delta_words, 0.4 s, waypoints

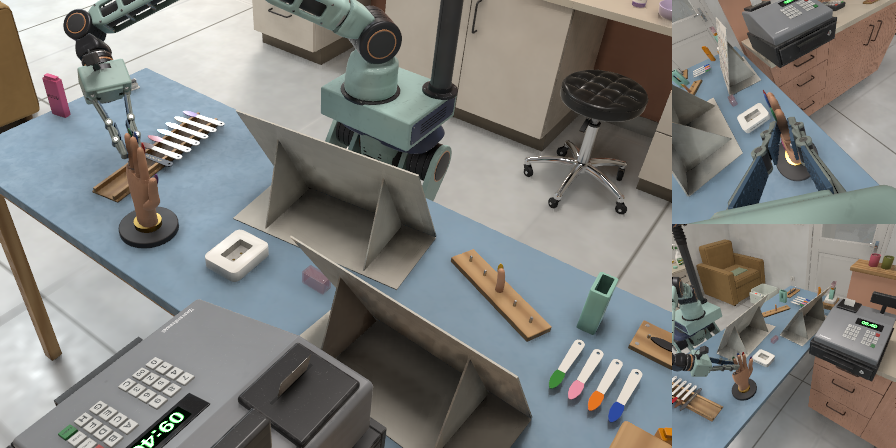R -408 789 1169, 40 58 -71, -87 0 -48, 16. Base. Camera 998, 1 65 76, 100 -2 0

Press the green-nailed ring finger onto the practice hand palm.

R left 1 down 11 close 8 B500500500
